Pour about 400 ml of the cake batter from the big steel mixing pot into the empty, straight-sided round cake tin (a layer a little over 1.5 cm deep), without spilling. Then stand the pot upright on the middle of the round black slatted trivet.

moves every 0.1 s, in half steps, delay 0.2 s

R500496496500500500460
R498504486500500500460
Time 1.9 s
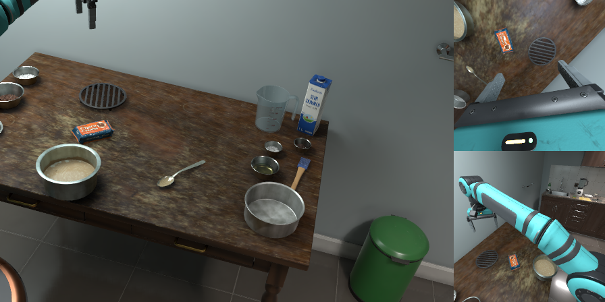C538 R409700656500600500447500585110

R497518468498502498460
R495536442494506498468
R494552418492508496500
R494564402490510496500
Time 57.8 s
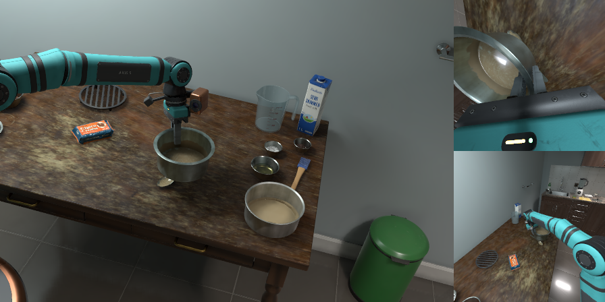C538 R491764590510596473463529588014

R406494600498480500500
R406494600498480500500
R408494600498480500500
R408494600498478500500
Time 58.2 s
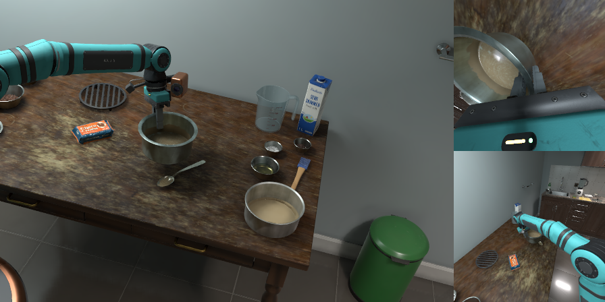C538 R475764608513596474453529583014

R408494600498478498500
R406494600498478498500
R406494600498480498500
R406494600498480500500
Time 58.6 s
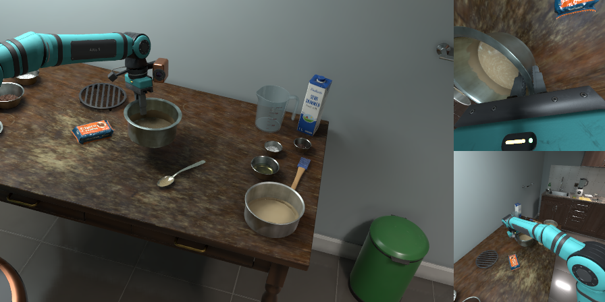C538 R459764625516596476443529577014

R408494600500478500500
R408494600500478500500
R408494600500478500500
R406496600498480498500
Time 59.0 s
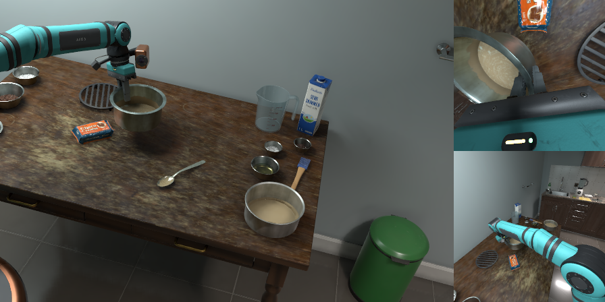C538 R442764643519596478433529569014

R406496600498480498500
R406494600498480498500
R408494600498478500500
R408498600500478500500
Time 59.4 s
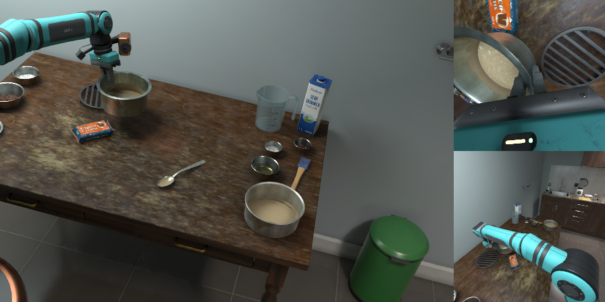C538 R426764660522596481425529560014

R410504598500478498500
R416514588500482498500
R429522577498484498500
R447536557498488498500
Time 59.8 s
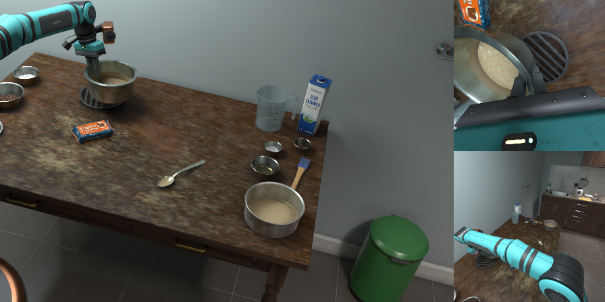C538 R410765678524596484418529549014

R463542539500492498500
R480540522500496498500
R490532508
R496516502
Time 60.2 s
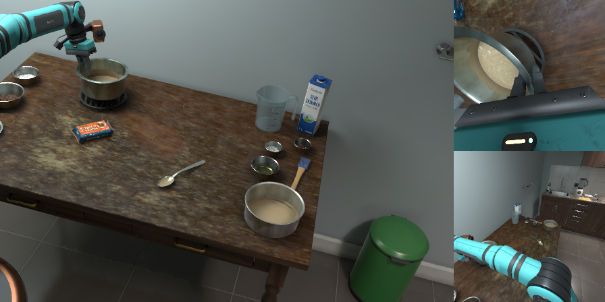C538 R400772688525596486415528544014

hold
hold
hold
hold
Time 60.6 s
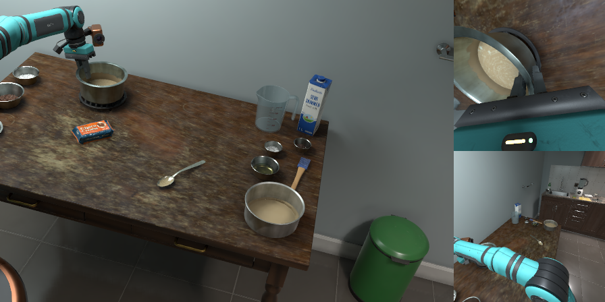C538 R400776689524596486414528543014

hold
R500492496
R502492494500500496500
hold
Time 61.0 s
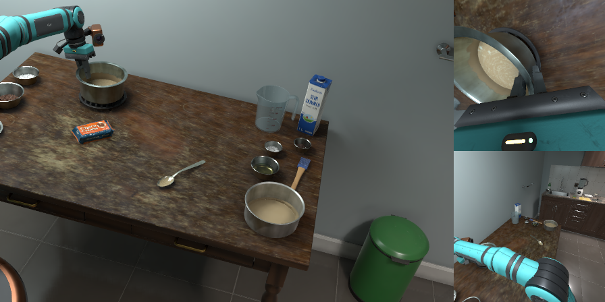C538 R400776689524596486414528543014

hold
hold
hold
R500496498
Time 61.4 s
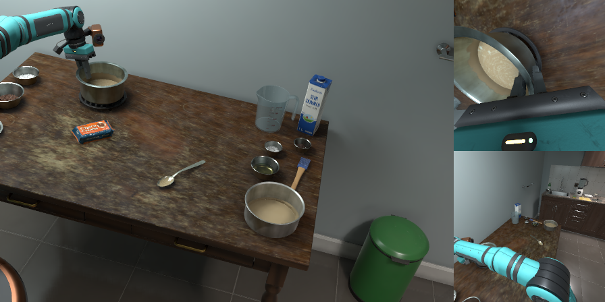C538 R400776688525596486415528544014

R502500498500498496500
R502504498500498494500
R502506498
R500506498
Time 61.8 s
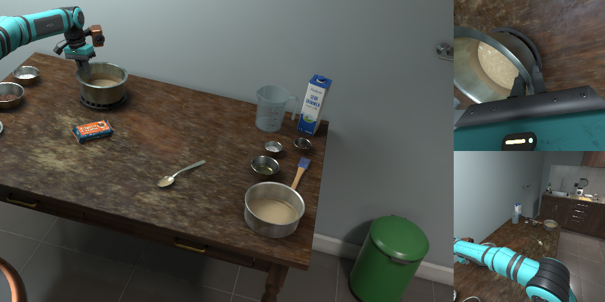C538 R400777689525596487414528543014

R500506498
R500494498
hold
hold
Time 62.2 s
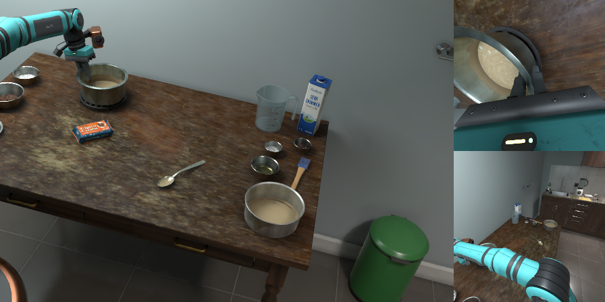C538 R400778689526596487415529543014

hold
hold
hold
R500496498500500500527
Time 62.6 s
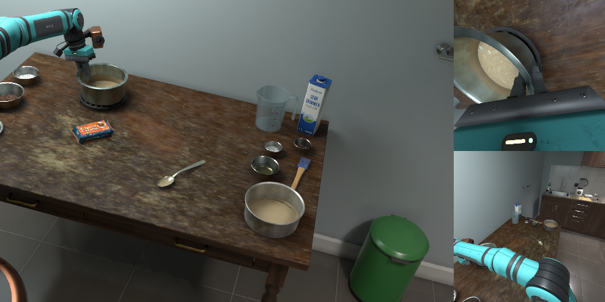C538 R400778689526596487415529543014

hold
hold
R500498498
hold
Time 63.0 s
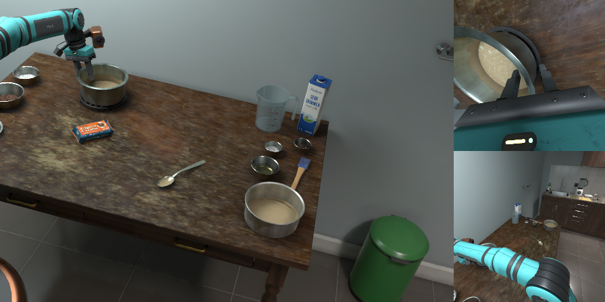C538 R400778689526596487414529543041

R498488498
R494474500
R488452504
R482434506
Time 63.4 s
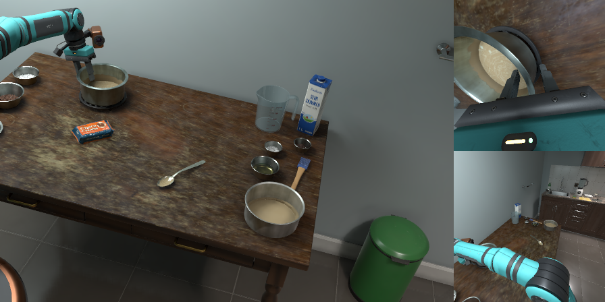C538 R400777689526596487415529543041

R480416508
R480404508
R482398506
R482396506
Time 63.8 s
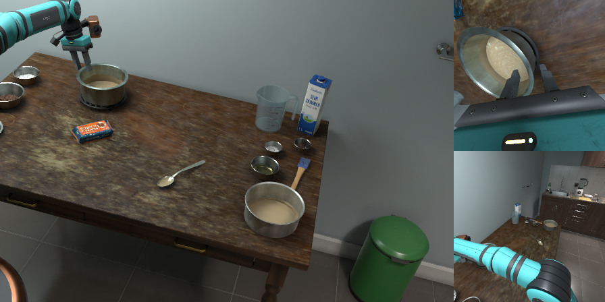C538 R397766690526596487415529543041

R486408504
R488424504
R494452500
R496474498
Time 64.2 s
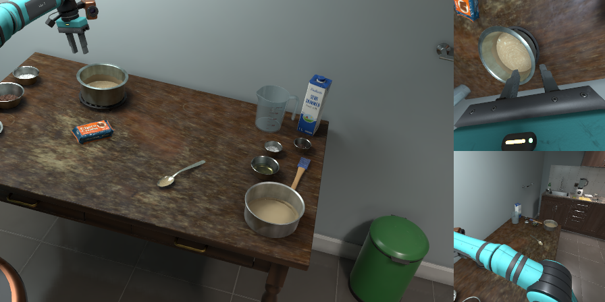C538 R395749691526596487415529543041

hold
hold
hold
hold
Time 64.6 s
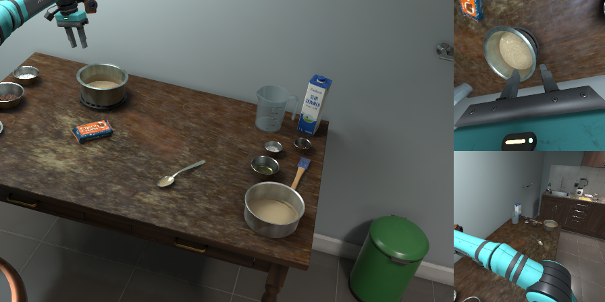C538 R394745692526596487415529543041

hold
hold
hold
hold
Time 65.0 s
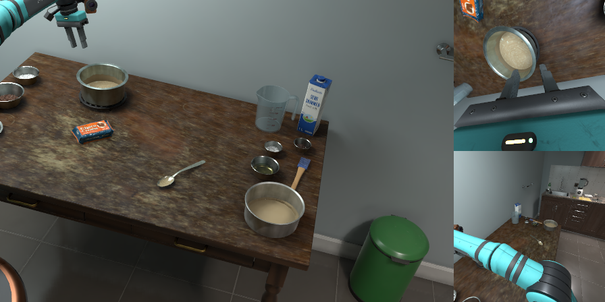C538 R394745692526596487415529543041

hold
hold
hold
hold
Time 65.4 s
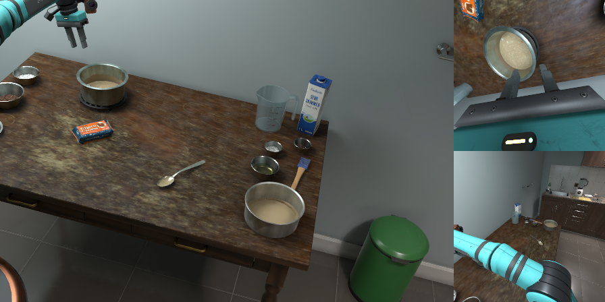C538 R394745692526596487415529543041

hold
hold
hold
hold
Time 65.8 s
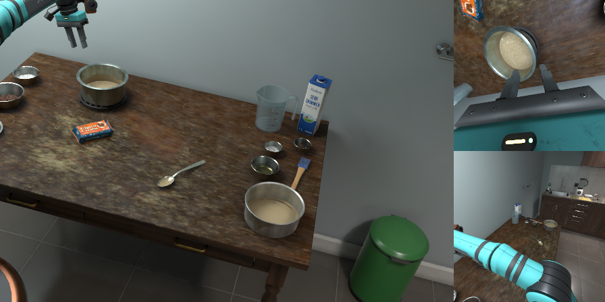C538 R394745692526596487415529543041

done
